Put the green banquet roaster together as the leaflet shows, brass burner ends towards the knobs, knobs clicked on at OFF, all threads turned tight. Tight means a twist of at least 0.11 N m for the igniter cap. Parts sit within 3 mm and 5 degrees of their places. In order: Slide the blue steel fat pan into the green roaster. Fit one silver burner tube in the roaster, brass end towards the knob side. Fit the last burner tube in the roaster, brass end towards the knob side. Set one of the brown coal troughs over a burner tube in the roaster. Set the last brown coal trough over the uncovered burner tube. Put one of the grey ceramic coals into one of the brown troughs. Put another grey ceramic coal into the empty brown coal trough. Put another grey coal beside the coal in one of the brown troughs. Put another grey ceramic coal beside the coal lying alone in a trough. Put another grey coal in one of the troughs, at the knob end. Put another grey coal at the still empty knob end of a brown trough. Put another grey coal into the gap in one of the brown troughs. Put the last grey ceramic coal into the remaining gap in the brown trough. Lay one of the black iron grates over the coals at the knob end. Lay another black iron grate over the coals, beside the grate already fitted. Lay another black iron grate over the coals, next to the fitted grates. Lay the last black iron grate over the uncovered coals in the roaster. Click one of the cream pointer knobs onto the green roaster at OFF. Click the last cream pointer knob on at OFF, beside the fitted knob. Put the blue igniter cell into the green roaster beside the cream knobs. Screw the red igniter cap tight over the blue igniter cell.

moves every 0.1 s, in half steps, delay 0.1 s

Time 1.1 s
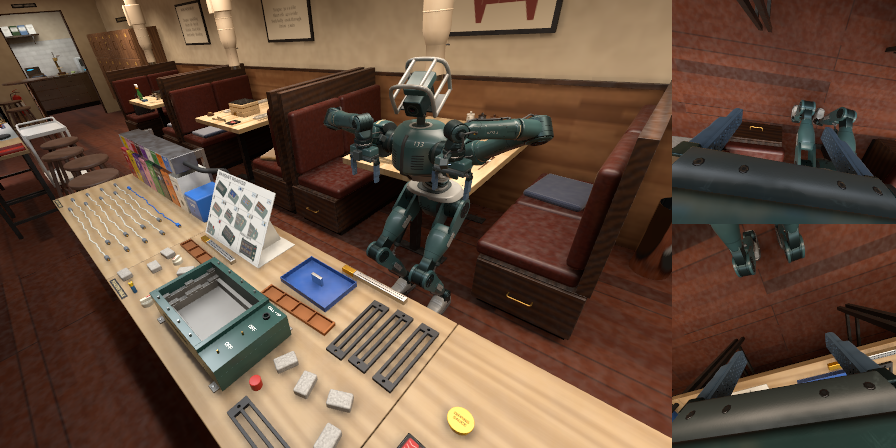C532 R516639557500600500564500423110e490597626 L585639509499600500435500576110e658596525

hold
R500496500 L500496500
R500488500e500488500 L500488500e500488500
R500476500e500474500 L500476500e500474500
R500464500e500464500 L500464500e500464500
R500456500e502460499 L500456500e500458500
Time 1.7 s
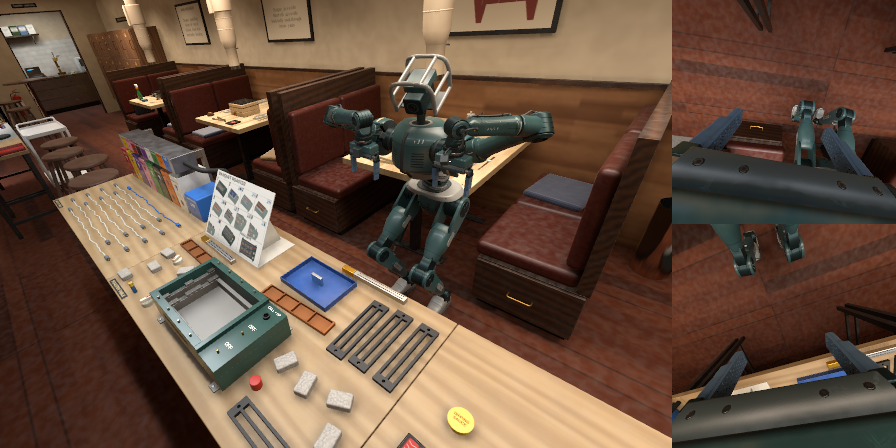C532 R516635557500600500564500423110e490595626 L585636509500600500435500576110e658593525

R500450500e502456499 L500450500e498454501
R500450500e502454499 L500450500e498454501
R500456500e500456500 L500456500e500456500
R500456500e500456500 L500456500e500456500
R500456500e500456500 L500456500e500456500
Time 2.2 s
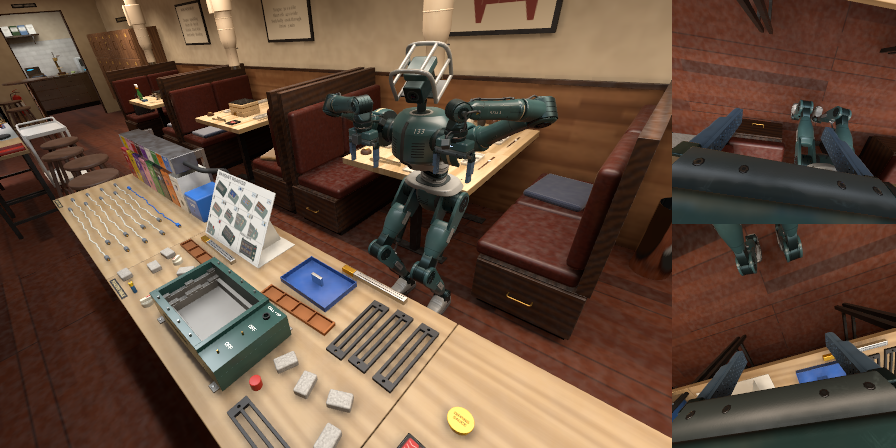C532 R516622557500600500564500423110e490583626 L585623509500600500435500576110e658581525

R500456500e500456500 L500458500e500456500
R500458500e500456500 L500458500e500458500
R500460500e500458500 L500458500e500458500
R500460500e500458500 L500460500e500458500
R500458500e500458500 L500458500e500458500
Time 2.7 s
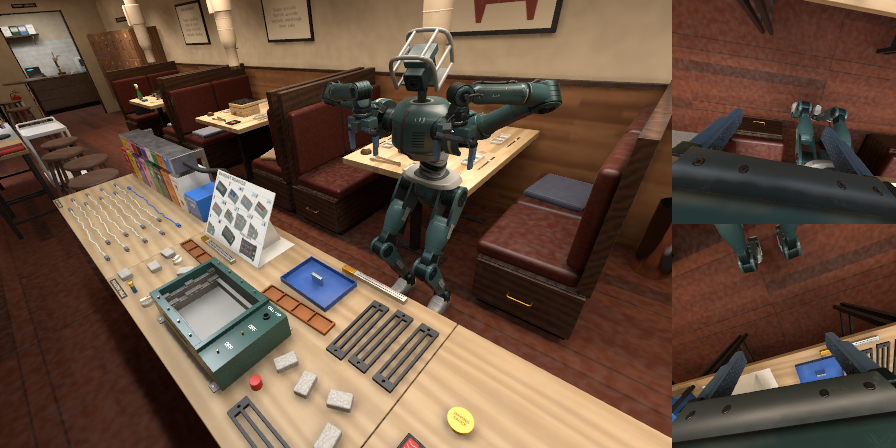C532 R516611557500600500564500423110e491571626 L585611508500600500435500576110e658569526

R500458500e500458500 L500458500e500458500
R500460500e500458500 L500460500e500458500
R500460500e500458500 L500460500e500458500
R500460500e500460500 L500460500e500460500
R500466500e497464499 L500466500e501464497
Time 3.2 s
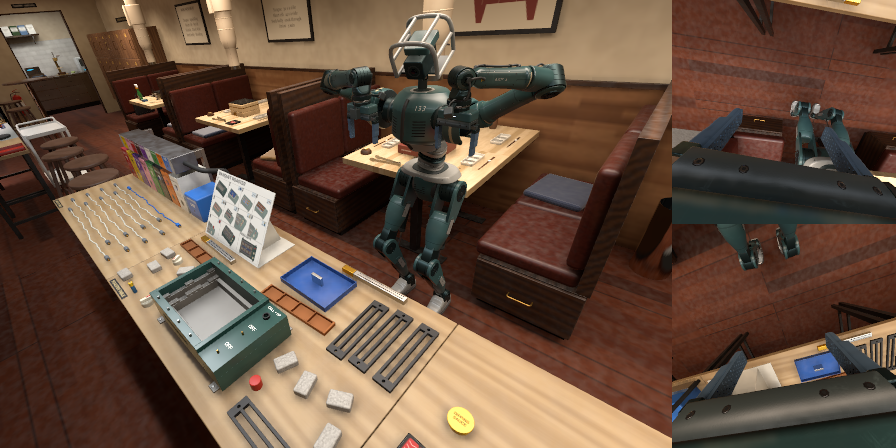C532 R516600557500600500564500423110e491560626 L585600508500600500435500576110e658558526

R500478500e496470500 L500478500e502472496
R500490500
L500498500
hold
hold
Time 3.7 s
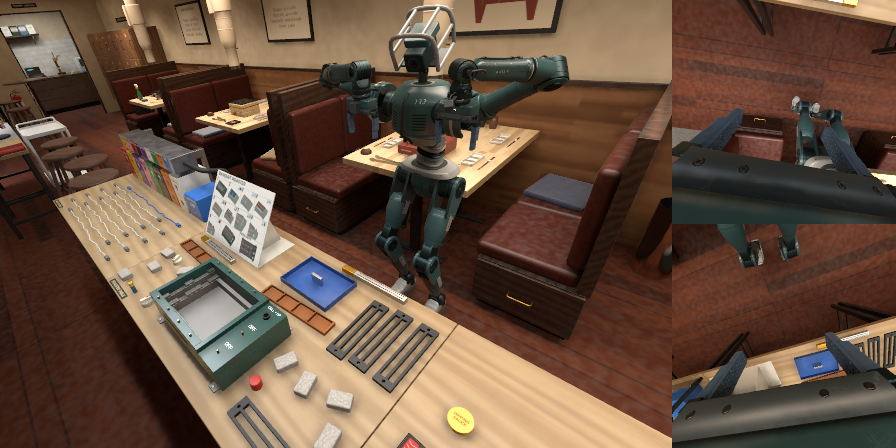C532 R516596557500600500564500423110e490554626 L585596509500600500435500576110e658552525

hold
hold
B501498504
R500500500 B504495510
B508491519
B512487527
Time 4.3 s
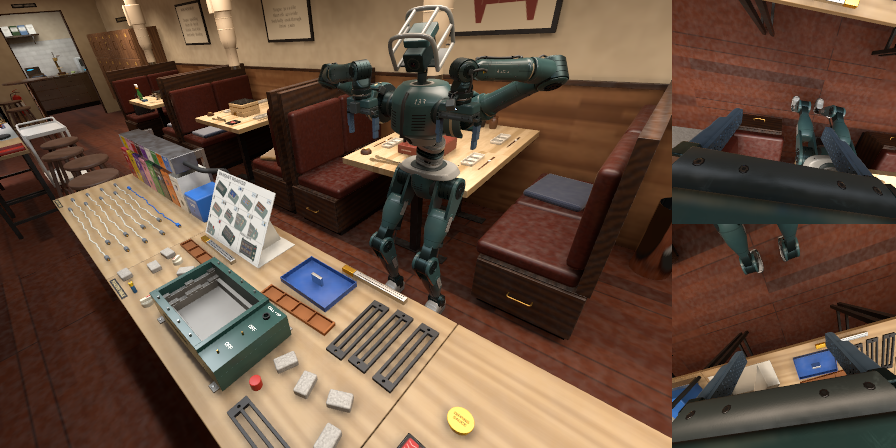C532 R516595556500600500566500425110e489554625 L586596509499600500433500574110e658552526

B515484535
B518480542
B520477549
B523475555
B526472561
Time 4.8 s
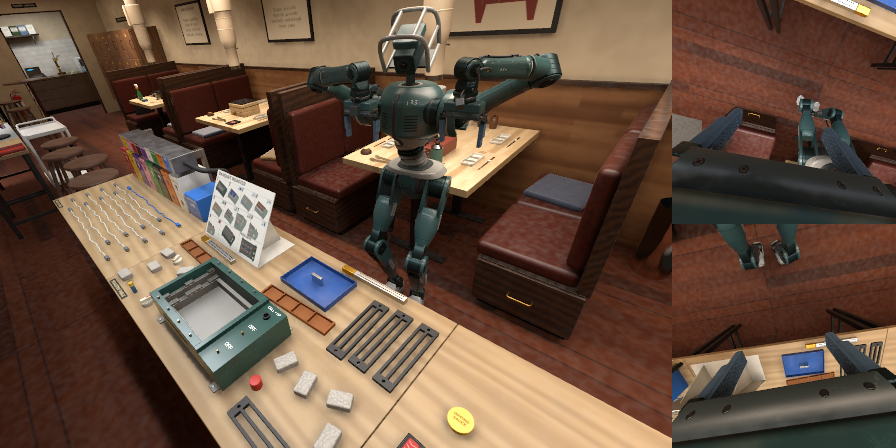C532 R514596547500600500576500435110e478554612 L591596511499600500423500563110e659552538

B529470566
B530468570
B532467574
B533465577
B535464579
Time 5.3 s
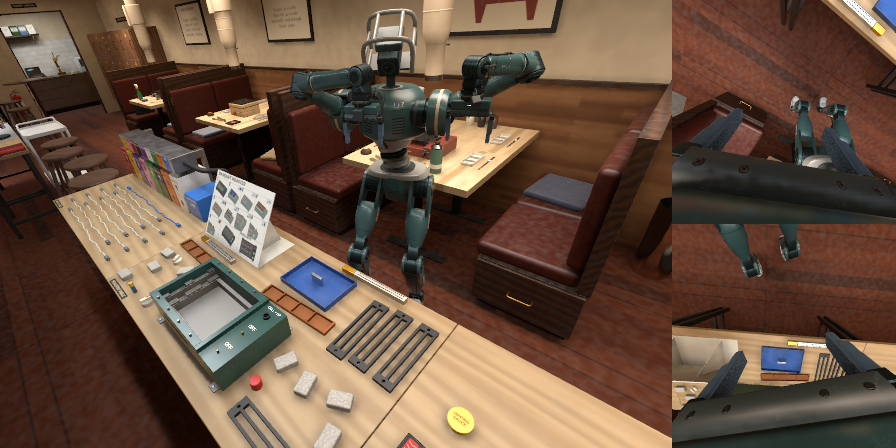C532 R515595530500600500590500457110e464554586 L598596516499600499409500541110e658552559

B535464580
B535464581
B534464580
B534465579
B533466576
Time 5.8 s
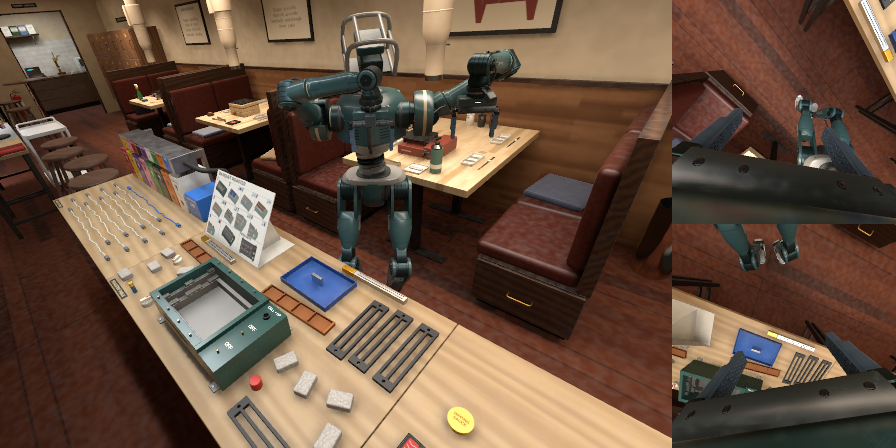C532 R521596513500600500599500486110e455554550 L604596524500600499401500512110e649552583

B532467573
B530468569
B528470565
B526473560
B523475554
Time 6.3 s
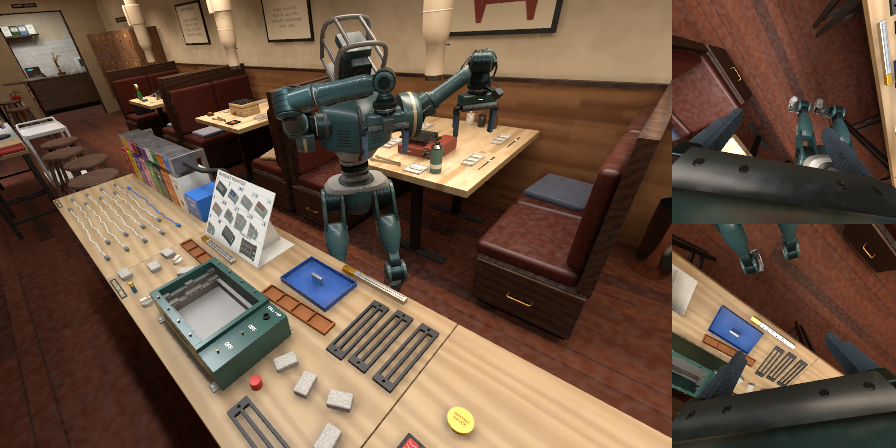C532 R530596499500600500599500513110e457554518 L608596532500600499401500486110e635552600

B520478548
B517481541
B514485533
B510488525
B507492517
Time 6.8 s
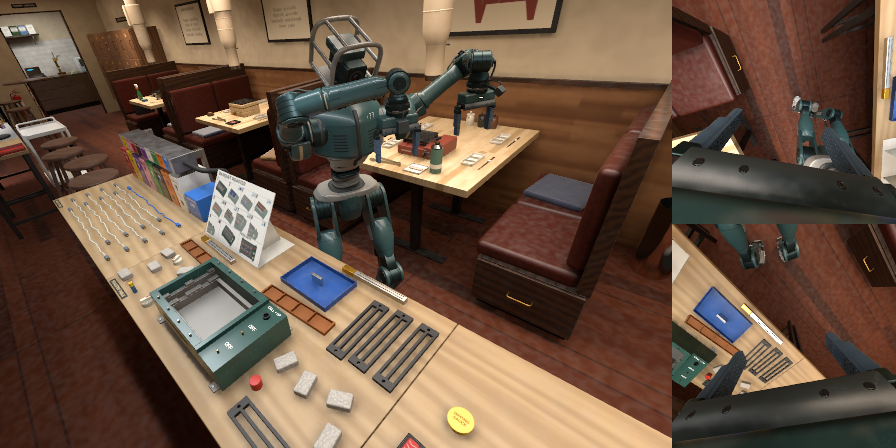C532 R537596492500600500596500528110e463554498 L609596537500600499404500470110e624552610

B504495509
hold
hold
hold
hold
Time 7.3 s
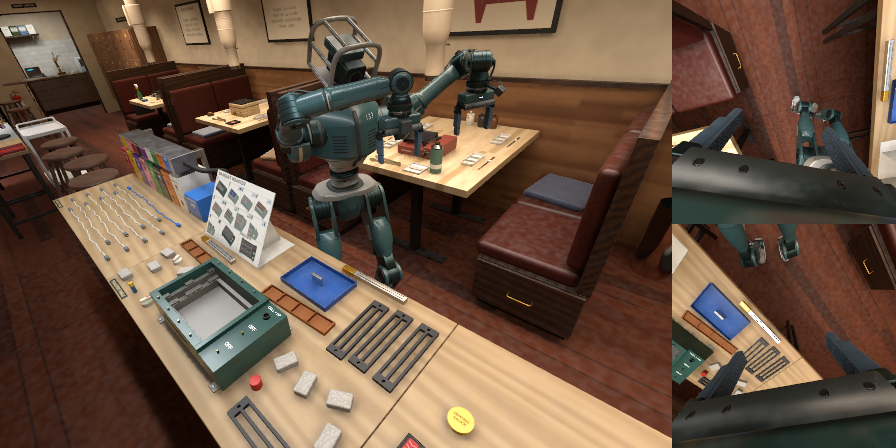C532 R538596491500600500595500530110e465554494 L609596537500600499405500468110e621552611

hold
R486514497500512500460
R472532494500528500460
R450556488500552500460
R432576486500570500460
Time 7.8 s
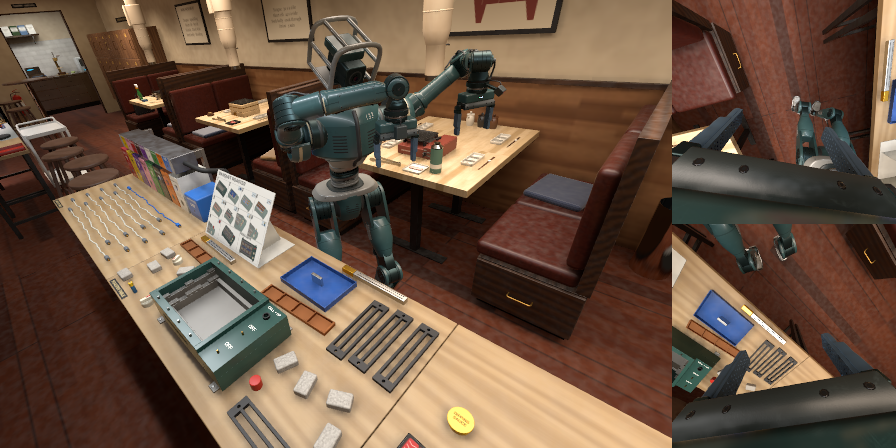C532 R534600491500600500599500516096e461554493 L609596537500600499405500468110e621552611

R421588483500580500460
R417592484500586500460e416518491
R416594482502588499460e418518497
R416592482502588499466
R416592482500588500500
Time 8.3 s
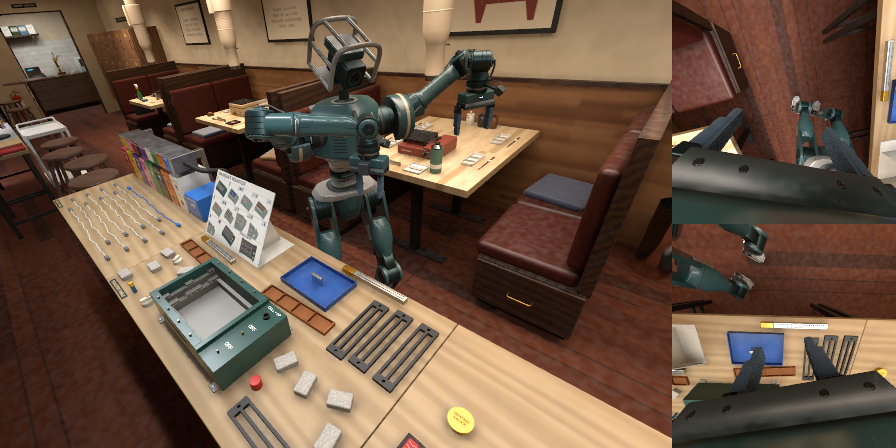C532 R513625486501600500582500443051e440559489 L609596537500600499405500468110e622552611

R417592484500586500500
R418594482500586500500
R416594482501588502500e440534509
R416594482501588502500e442532513
R418592482500586500500e437552513
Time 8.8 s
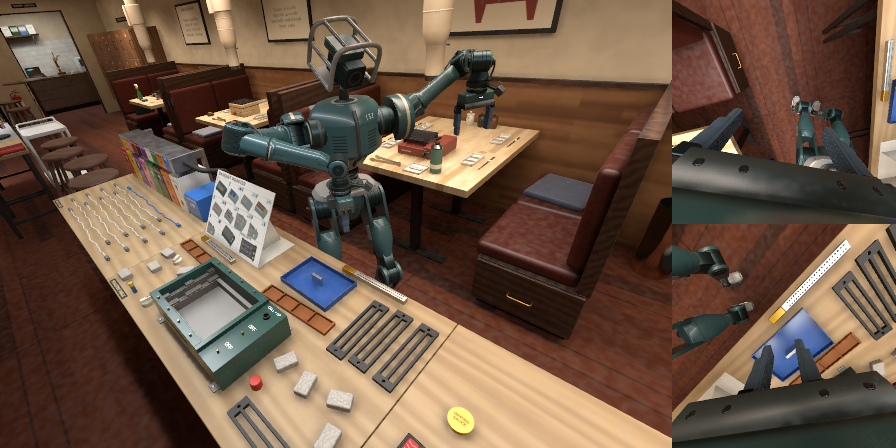C532 R490650481500600500515500401030e421569491 L609596537500600499405500468110e621552611

R418592482500586500500e434568515
R418592482500586500500e436576521
R426582483500576500500e447562524
R439568486500564500500e460552523
R459546490498544501500e475536516
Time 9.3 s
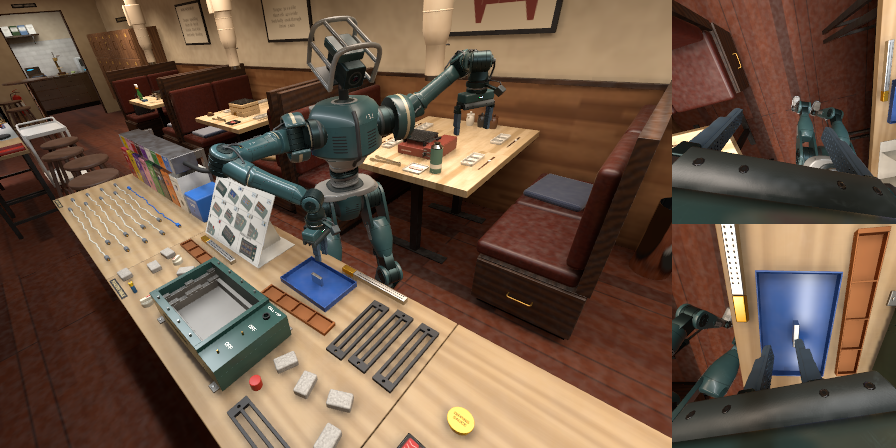C532 R469674477501600501443501418030e405585496 L609596537500600499405500468110e621552611

R476528496498526501500e481524512
R489512497500512500500
R496506498500506500500
R499502498
hold
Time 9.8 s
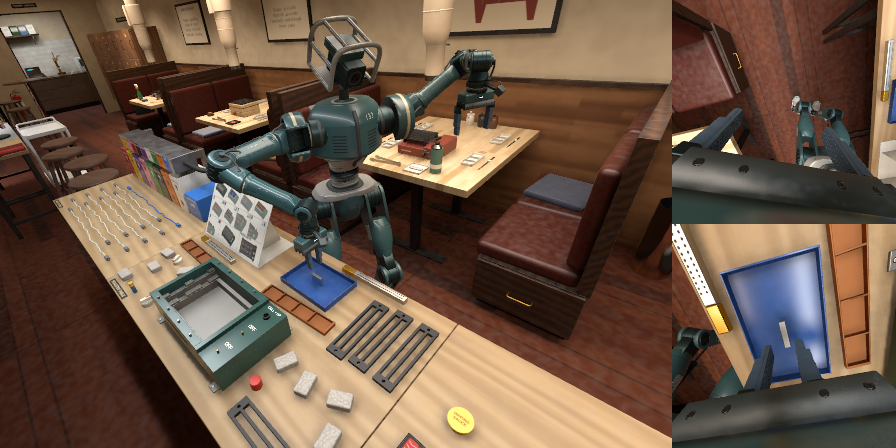C532 R464680476500600500428500430030e400591498 L609596537500600499405500468110e621552611

hold
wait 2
R499518498
R499540498
R499562498
R500570500
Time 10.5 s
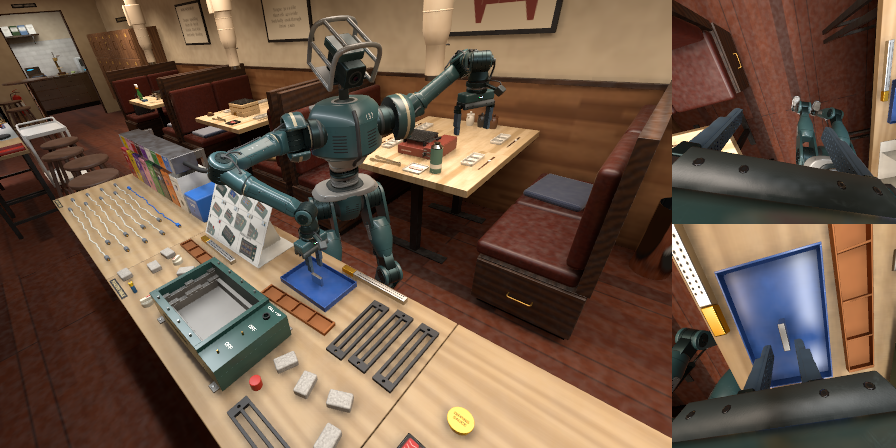C532 R463684476500600500429500430030e401593497 L609596537500600499405500468110e621552611

R500554500
R500532500
R500516500
hold
hold
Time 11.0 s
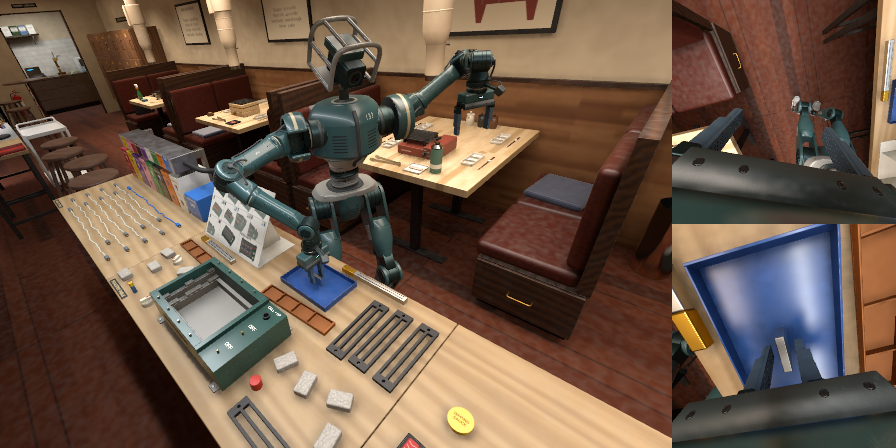C532 R463696476500600500429500430030e405598495 L609596537500600499405500468110e621552611

R500500500500500500476
hold
hold
hold
hold
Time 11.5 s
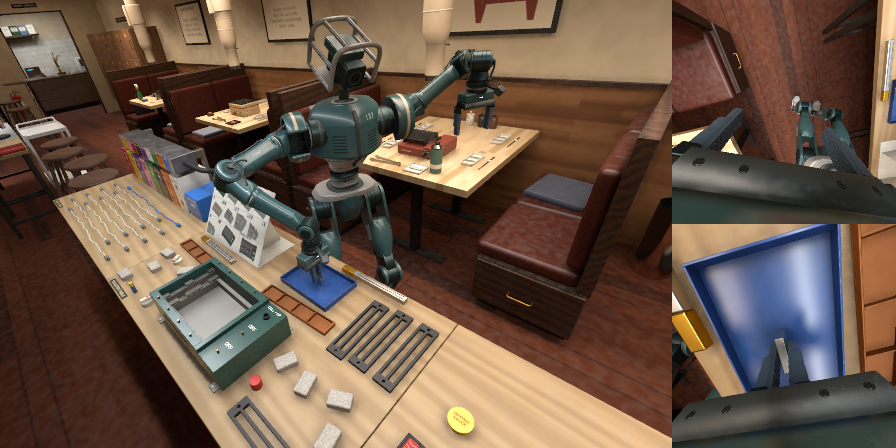C532 R463696476500600500429500430012e405598495 L609596537500600499405500468110e621552611

hold
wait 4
R500482500
R497462499
R487440494
R469424489e461464529 Le500500500
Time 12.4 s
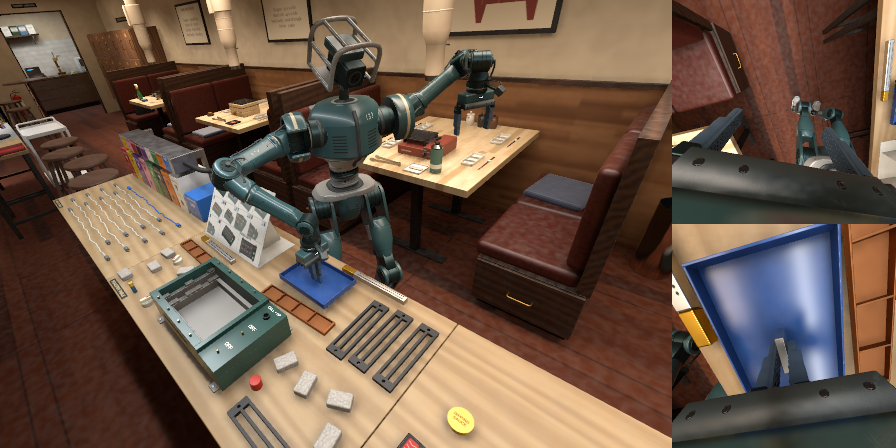C532 R463691476500600500429500430012e404597496 L609596537500600499405500468110e621552611

R443418477
R419420468
R408426466
R404430463498498501500
R397438460
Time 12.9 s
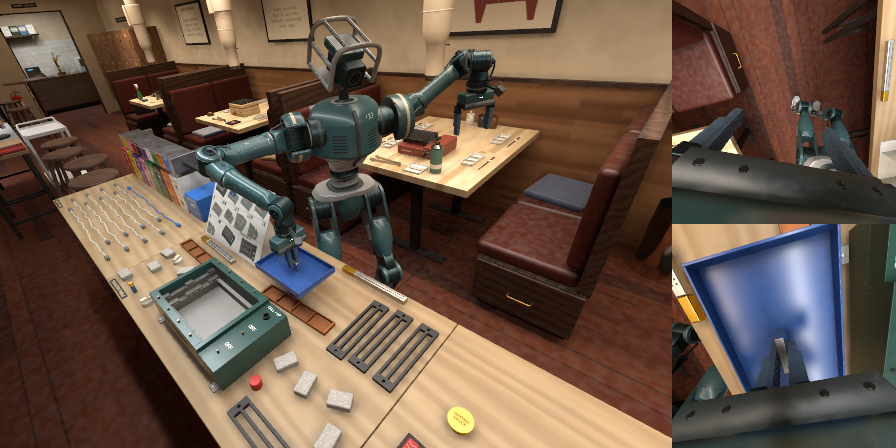C532 R444671469501600500429501430012e389590509 L609596537500600499405500468110e621552611

R392450459
R388470457
R385486456
R383494455
R384496454
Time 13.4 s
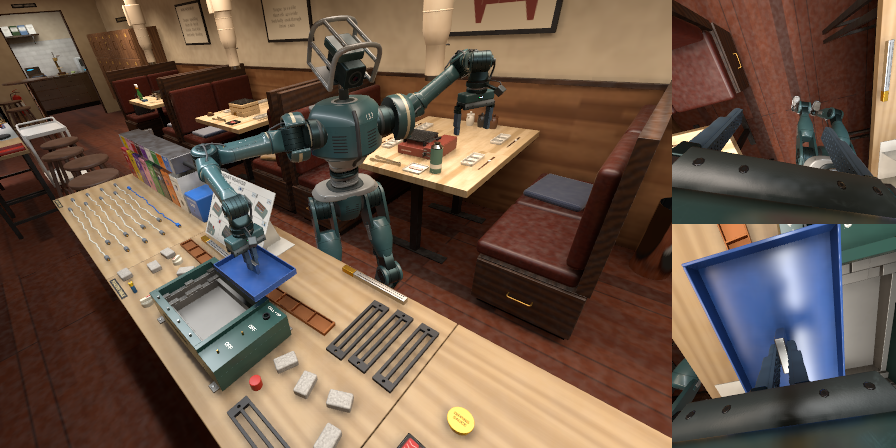C532 R414662458501600500429500429012e380592522 L609596537500600499405500468110e621552611

R383500455
R388502457e509494485
R403506461e514492477
R422510469e516494473
R449512478
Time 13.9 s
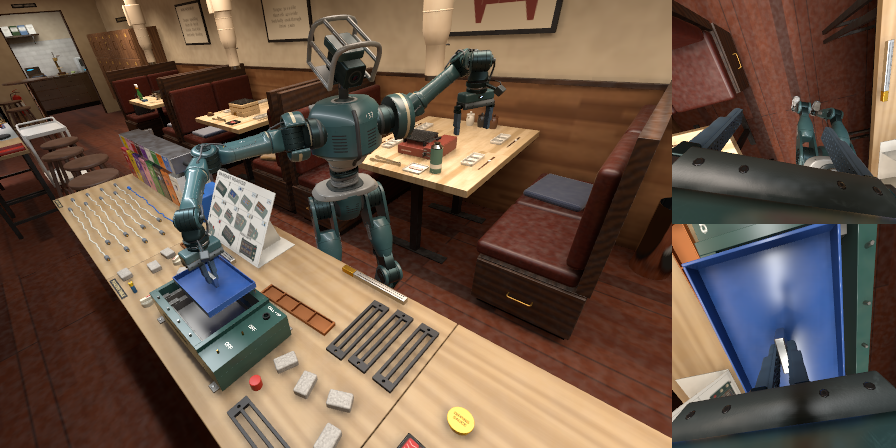C532 R385663447501600500429501429012e381591521 L609596537500600499405500468110e622552611

R473508486
R489506493
R496502498
hold
R500498500
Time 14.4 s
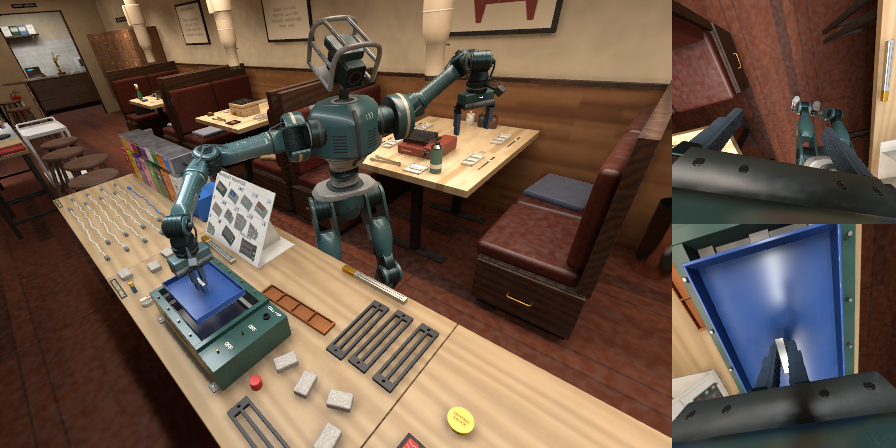C532 R379665444500600500429500429012e384591517 L609596537500600499405500468110e622552611

hold
R500498500
R500498500
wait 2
R501516502
R501540502
R503574501501500502500
R503596501
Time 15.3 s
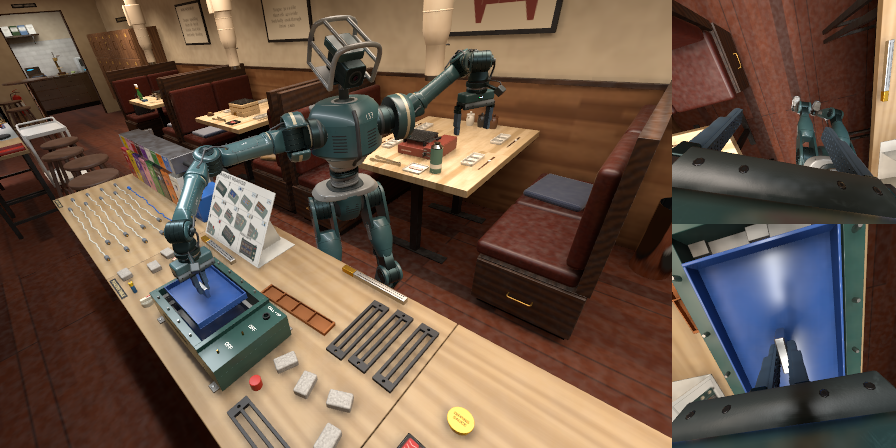C532 R379671445500600500429500429012e384592516 L609596537500600499405500468110e622552611

R504594502
R501576502
R500550500500500500500
R500526500
R500510500
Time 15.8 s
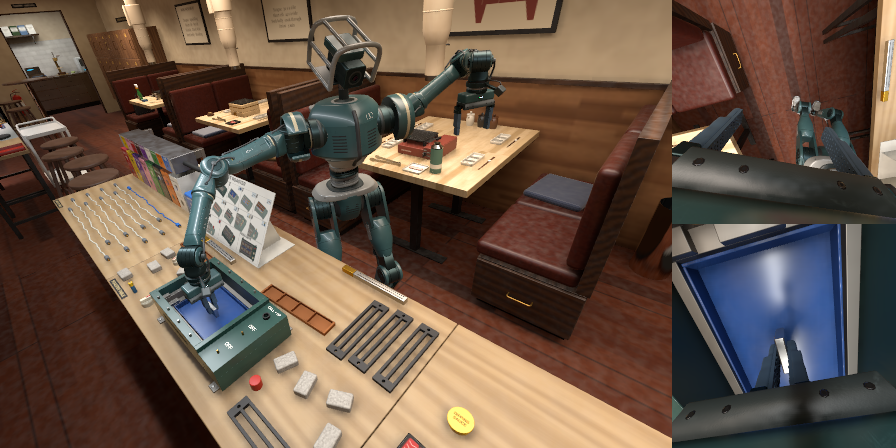C532 R380692445499600500429500429012e390599509 L609596537500600499405500468110e622552611

R500502500
hold
R500500500
hold
hold
R500502500500500500517
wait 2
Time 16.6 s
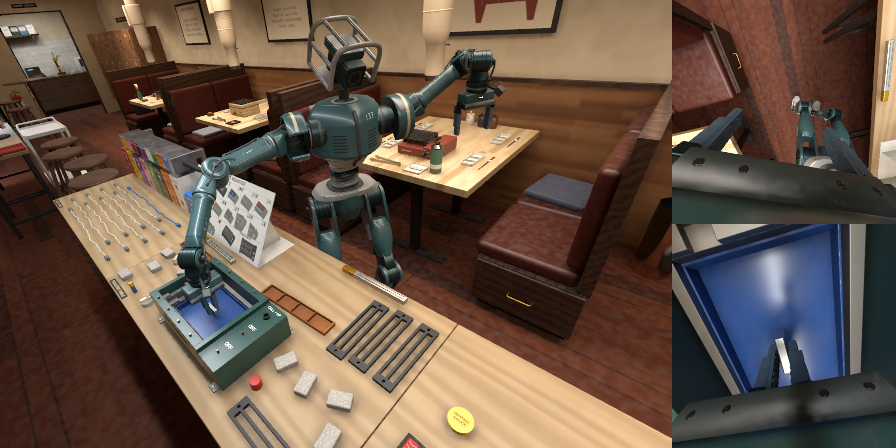C532 R380693445500600500429500429018e390600508 L609596537500600499405500468110e622552611

hold
hold
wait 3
R500482500
R499462503
R498444508
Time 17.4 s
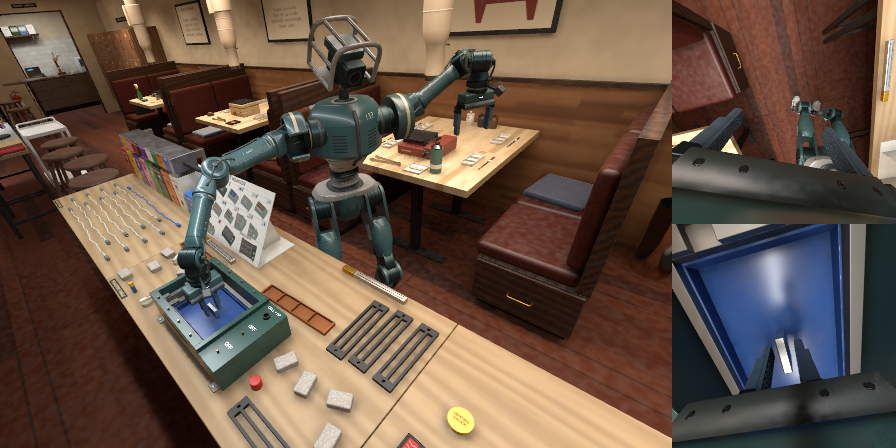C532 R380692445500600500429500429029e390599509 L609596537500600499405500468110e622552611

R493436519501500502500
R486436549502500503500
R477442580505502504500
R471448601505502504500
R471454608505500504505
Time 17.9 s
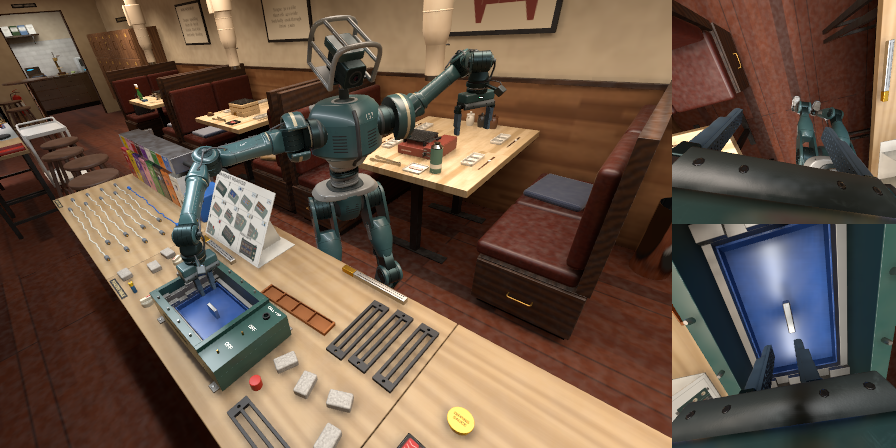C532 R377676455498600502429500430029e380594524 L609596537500600500405500468110e622552611

R470462611508500505500
R471468608508502505500e479522607
R470488611508502505500e488522602
R469506613507502503500e496518604
R469518616508500505500
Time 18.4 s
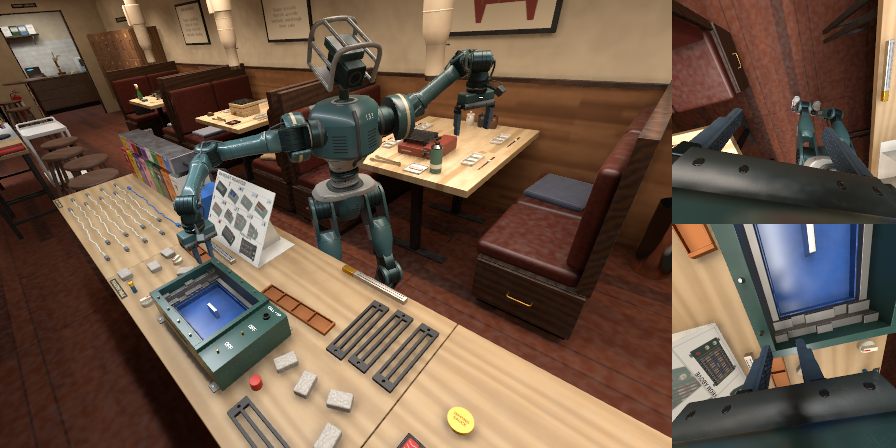C532 R369667484493600506428499430034e372599554 L609596537500600500405500468110e621552611

R469526616506500506500
R469528616506500506500e515498596
R469530616505502504500e521500591
R468532614507502503500e526498587
R468530612506500506500e529492576
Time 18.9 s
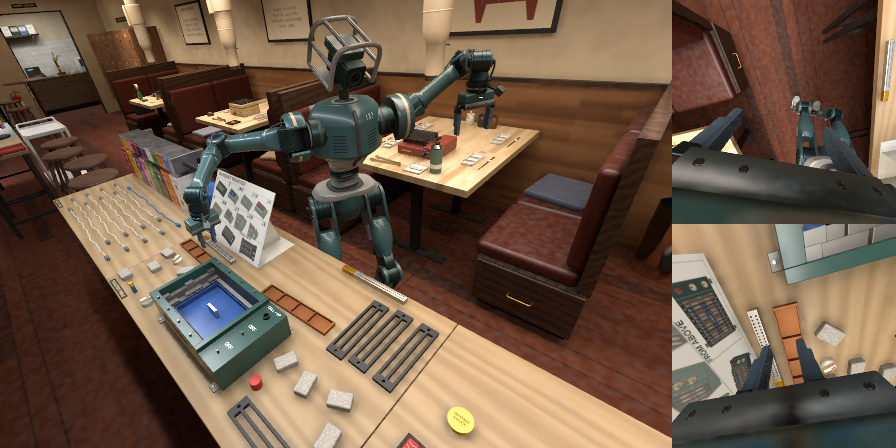C532 R361673515489599511428499431034e375599581 L609596537500600499405500468110e621552611

R474526594505500504500e524482558
R481522575504500502500e515464535
R487514548e506466517
R494506525501502502500e503476505
R497502511e499476498
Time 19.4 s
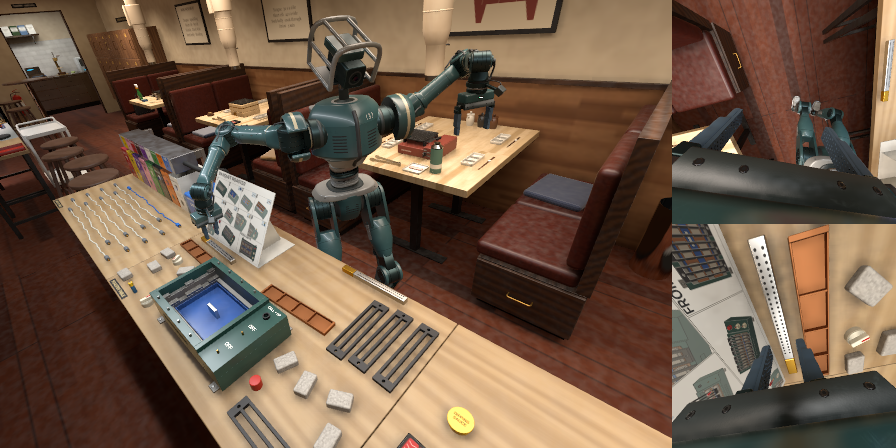C532 R355679538486598515428500431034e380593595 L609596537500600499405500468110e622552611

R497502507e496480490
R498502504e496482490
Re496484490
hold
Re497486492
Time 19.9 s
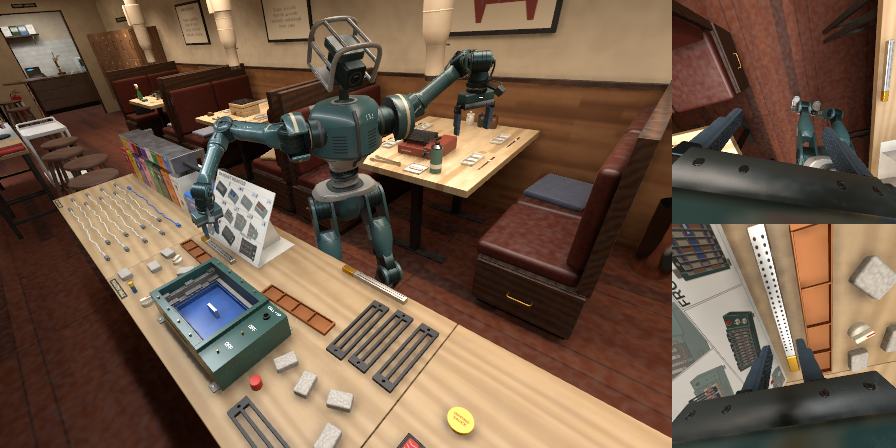C532 R354679540485598515427500432034e380588594 L609596537500600499405500468110e621552611

hold
hold
hold
hold
R500514500
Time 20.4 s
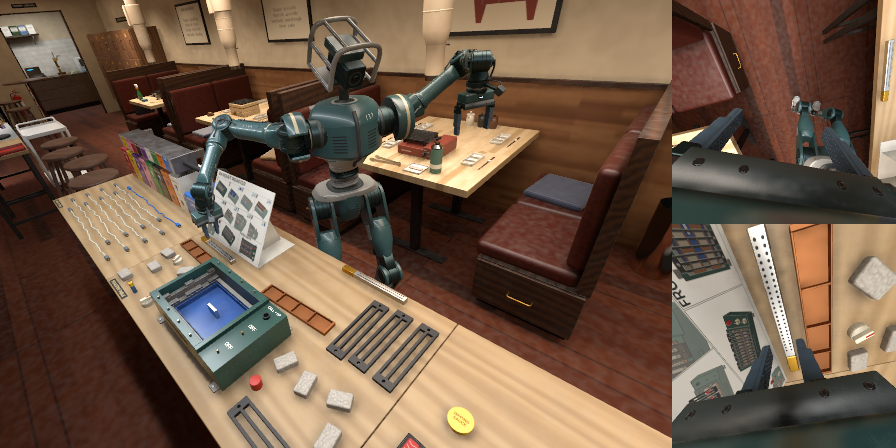C532 R354679540485598515427500431034e379586593 L609596537500600499405500468110e621552611

R500532500502498499500
R501554497
R501568497e487534475
R500564500
R500550500
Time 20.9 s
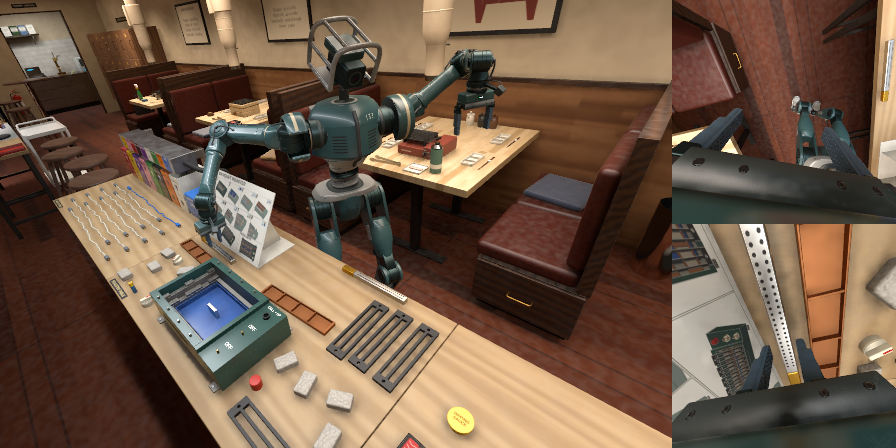C532 R354692540486598516428501431034e377591588 L609596537500600499405500468110e621552611

R500530500
R500516500
R500508500
R500504500
R500502500
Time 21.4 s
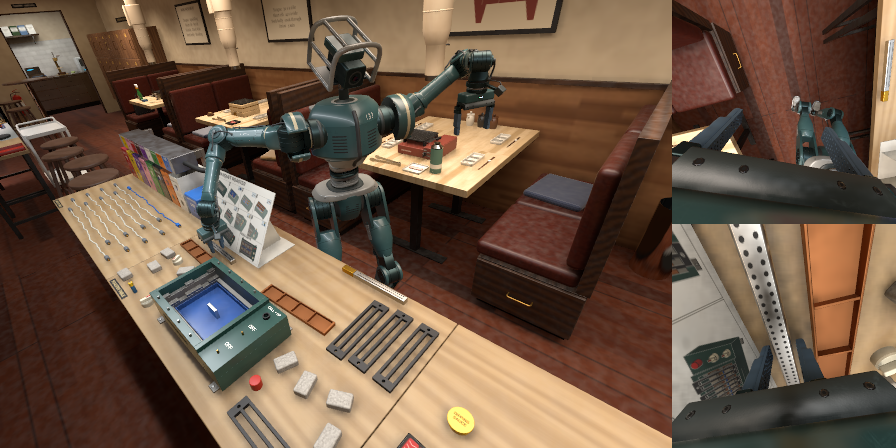C532 R354698540486598516428501431034e376594585 L609596537500600499405500468110e621552611

hold
hold
R502500499500500500481
hold
R500500500
hold
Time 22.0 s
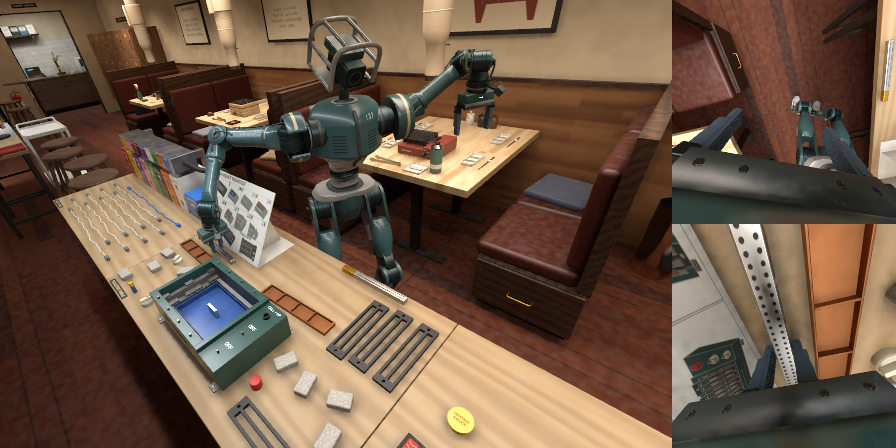C532 R354698540486598516428501431024e376594584 L609596537500600499405500468110e621552611

hold
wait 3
R500482500
R501460497500504500500e506484517
R503428486500514500500e508476521 Le501496502
R506402472500524500500e507472515 Le498498501
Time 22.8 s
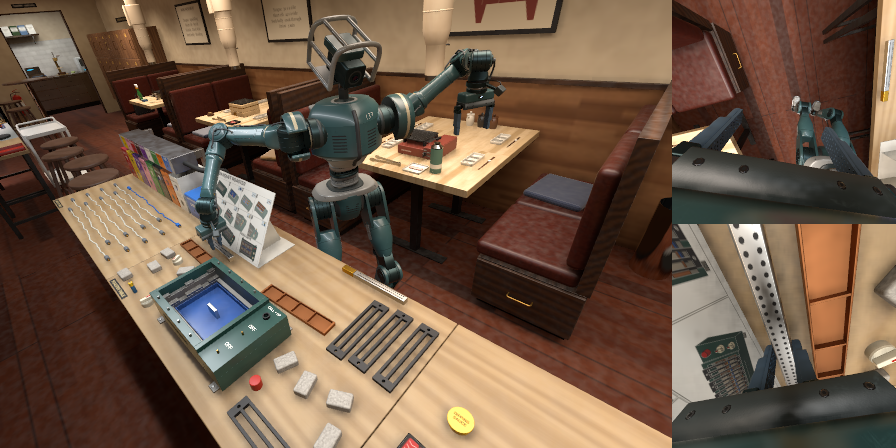C532 R354693539486598516426500433023e376593586 L609595537500600499405500468110e622552611

R508392460500536500500e502474499
R510398449500548500500e496482486
R515422434502560499500e485496457
R516450419502572499500e478510434
R518476404501584502500e476518416
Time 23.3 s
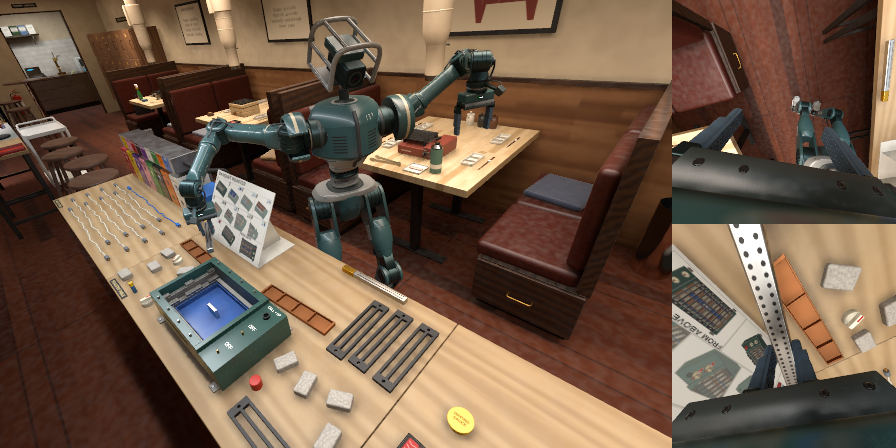C532 R357668525494598521404501470023e376587584 L609596537500600499405500468110e621552611

R522492395501592502500e480522407
R523498389500596500500e486520402
R522498387498598501500e492518408
R523498389499598503500e499514411
R522498387501598502500e507510413
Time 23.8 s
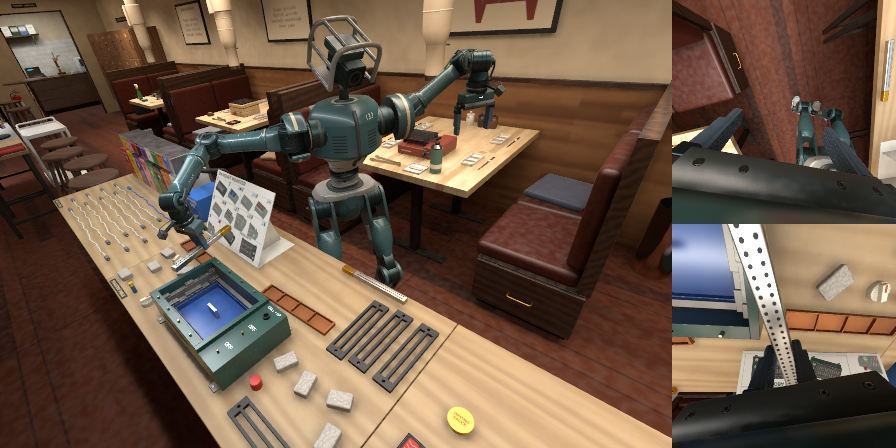C532 R363666497512598518416500555023e371592560 L609596537500600499405500468110e621552611

R522498387500598500500
R521500386498598501500
R519500387499598503500
R519498387501598502500
R517498388500598500500
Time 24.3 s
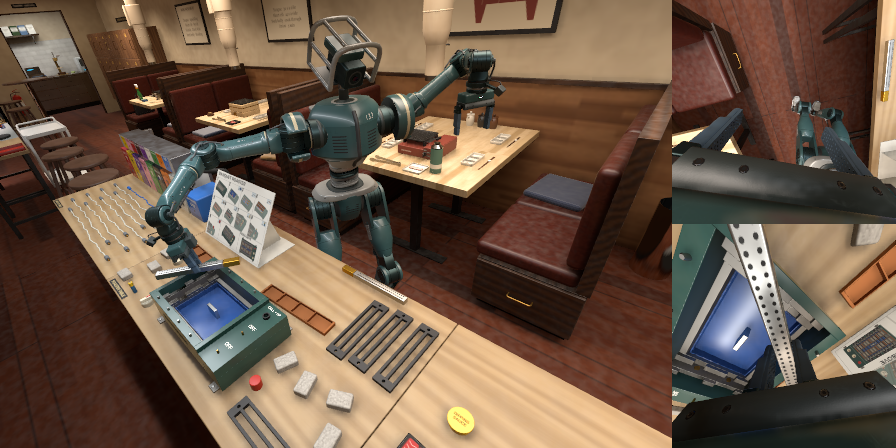C532 R368666466521598502493499600023e374594537 L609596537500600499405500468110e621552611

R516500389500596500500
R512500403501584502500
R510498421501568502500
R506498449498546501500
R504498472498526501500
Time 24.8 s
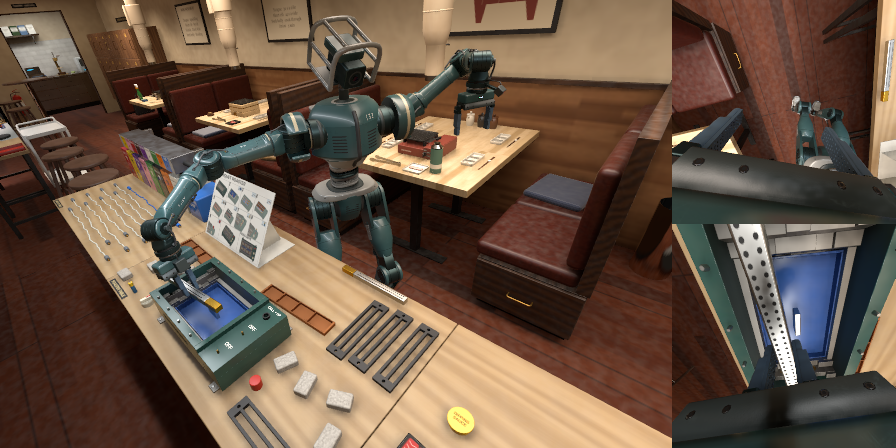C532 R372666440516598488564499577023e383596518 L609596537500600499405500468110e621552611

R502498487500512500500
R500498493500506500500e504492491
hold
hold
hold
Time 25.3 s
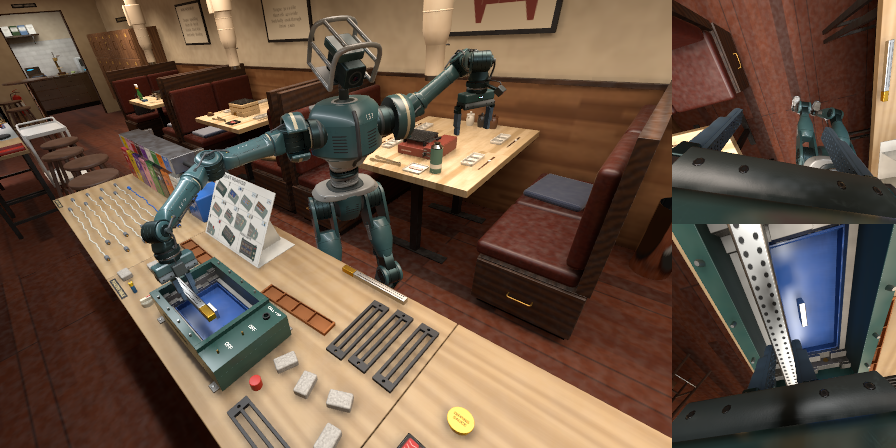C532 R372667437515598486570499571023e385595515 L609596537500600499405500468110e621552611

R500500500
hold
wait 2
R500514500
R499534503
R499560503
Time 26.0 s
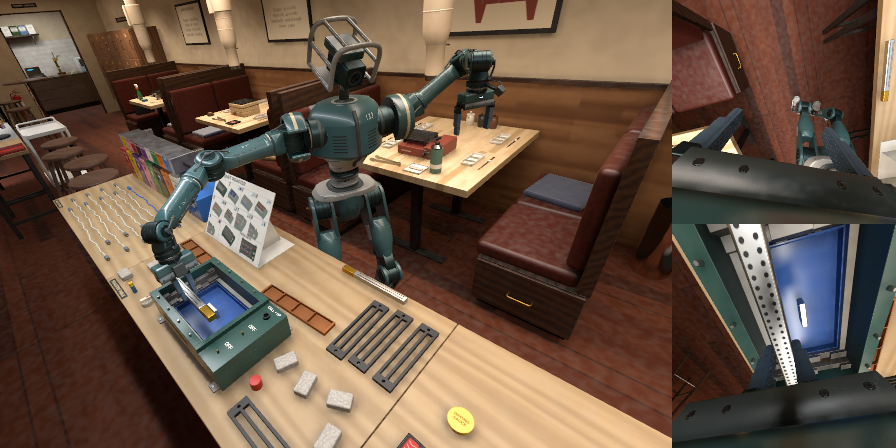C532 R372668437515598486570499571023e386596514 L609596537500600499405500468110e621552611

R499578503
R500574500
R500556500
R500534500
R498518501
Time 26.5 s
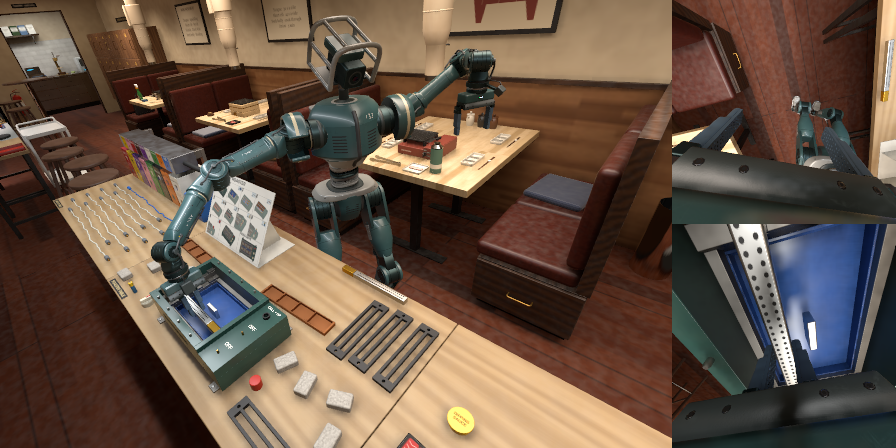C532 R372685438515598486570499571023e390603510 L609596537500600499405500468110e621552611

R500508500
R500504500
hold
hold
R500502500500500500512
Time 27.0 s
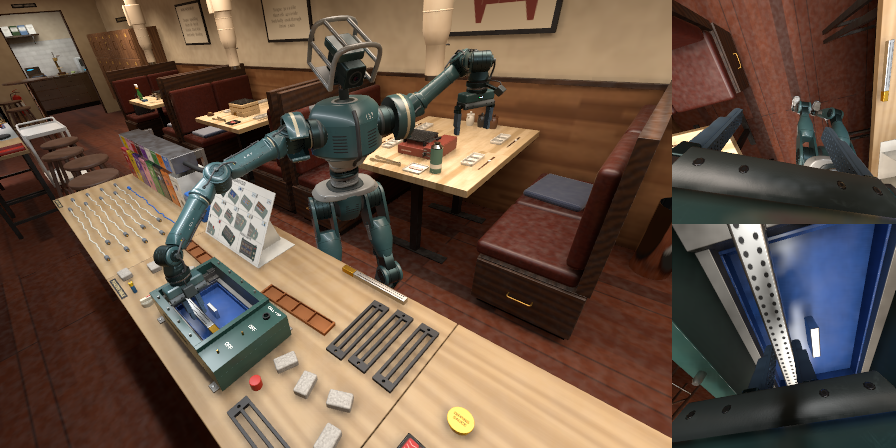C532 R372688438514598486570500571023e391605509 L609596537500600499405500468110e621552611

hold
hold
hold
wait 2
R500480500
R500460500
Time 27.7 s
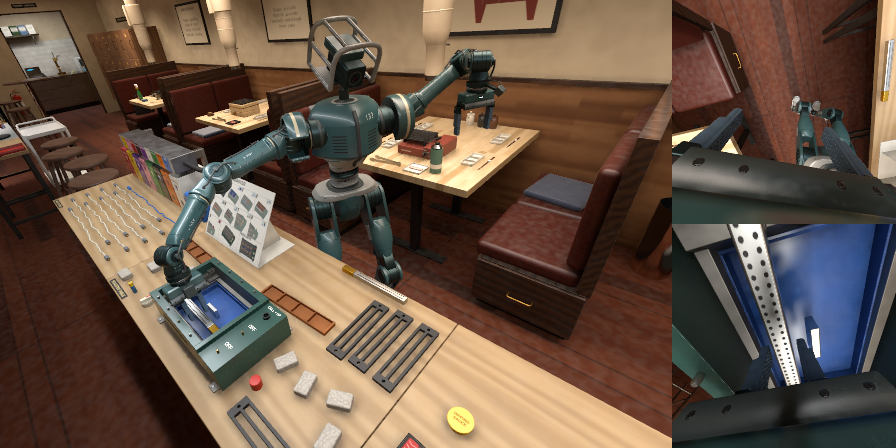C532 R372688438514598486570500571035e391605509 L609596537500600499405500468110e621552611

R506444501500498500500
R517436504501490502500
R548440513503470501500
R581452520504450502507
R605464524502434503500
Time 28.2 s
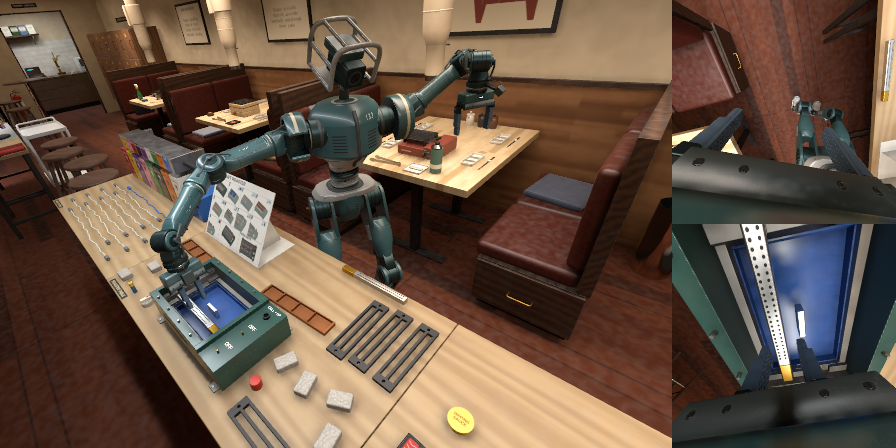C532 R377674439515598488563500578035e385597514 L609596537500600499405500468110e621552611

R616472527502426503500
R620476529502424503500
R620478529502424503500
R620488529500422504500
R620500529499422503500e519494470
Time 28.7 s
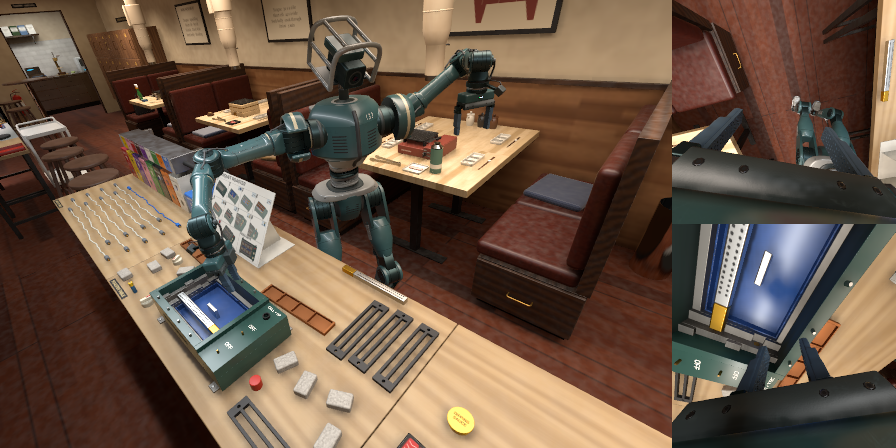C532 R407666446515599501501499600042e384595517 L609596537500600499405500468110e621552611

R620510529499422503500e527494460
R620514526498422504500e535496454
R618518528498422504500
R618518528497422502500
R618518528497424502500
